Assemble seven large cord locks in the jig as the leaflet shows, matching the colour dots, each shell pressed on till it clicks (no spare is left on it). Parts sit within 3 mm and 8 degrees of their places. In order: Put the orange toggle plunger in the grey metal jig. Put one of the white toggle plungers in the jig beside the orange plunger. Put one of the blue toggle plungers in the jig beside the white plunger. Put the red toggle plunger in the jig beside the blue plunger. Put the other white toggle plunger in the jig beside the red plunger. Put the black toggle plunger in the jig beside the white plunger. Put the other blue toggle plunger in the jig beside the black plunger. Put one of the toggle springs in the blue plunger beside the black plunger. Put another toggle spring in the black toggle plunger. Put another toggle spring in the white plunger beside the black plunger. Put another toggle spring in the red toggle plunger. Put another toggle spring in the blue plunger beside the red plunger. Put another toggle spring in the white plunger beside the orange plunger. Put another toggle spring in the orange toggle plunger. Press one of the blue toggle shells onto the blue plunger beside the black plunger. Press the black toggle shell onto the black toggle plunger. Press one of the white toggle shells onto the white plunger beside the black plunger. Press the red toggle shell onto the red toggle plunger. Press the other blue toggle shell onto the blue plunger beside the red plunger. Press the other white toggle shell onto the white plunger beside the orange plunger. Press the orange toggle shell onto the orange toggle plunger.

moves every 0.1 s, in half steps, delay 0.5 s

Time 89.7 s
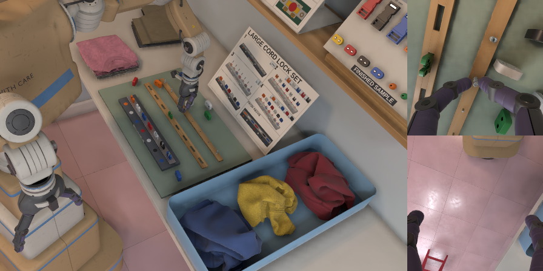C549 R449700352500600500562500579126t500426646i500574647e399624334 L522778525500600500558500581006t500512646i500489647e490665543

L467446471500514500500
L447458451501524502500t500498499
L432476434501532502500i500502499
L423488428498534501500
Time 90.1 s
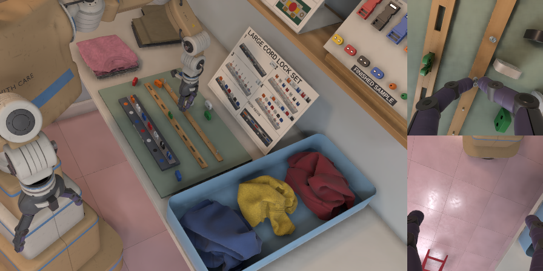C549 R449700352500600500562500579126t500426646i500574647e399624334 L522775525500600500558500581005t500512646i500490646e489664544

L423496428498534501500t500499500
L430498436498530501500
L438500445500522500500
L454502461501512502500
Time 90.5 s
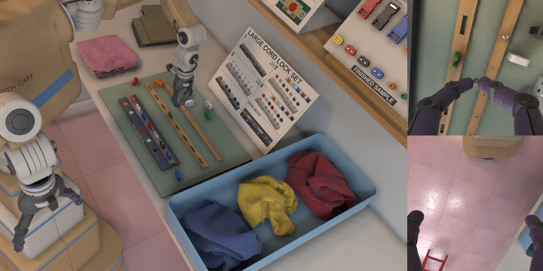C549 R449700352500600500562500579126t500426646i500574647e399624334 L512767516500600501570499572004t500511646i500491646e485661547

L469506475
L484506486498502501500
hold
hold
